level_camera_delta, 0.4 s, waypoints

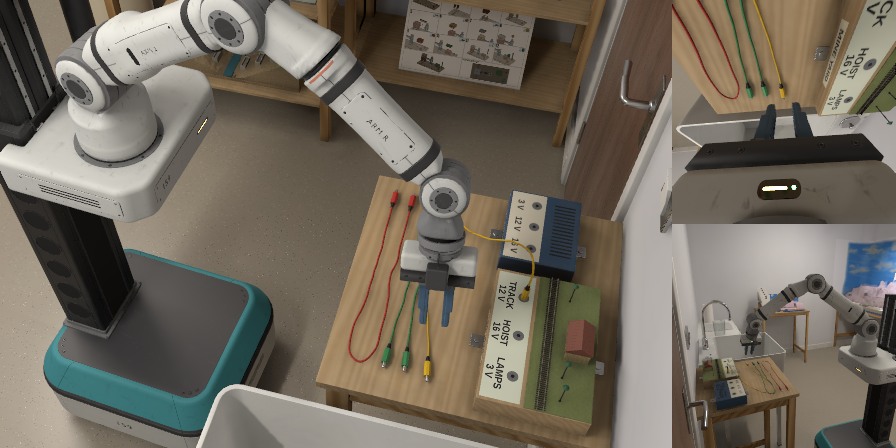R 153 1075 666, -1 93 -37, 98 -6 -19, 23. Base. Camera 1175, 0 79 62, 100 0 0

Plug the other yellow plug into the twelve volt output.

R497533489490493507500 B500500500
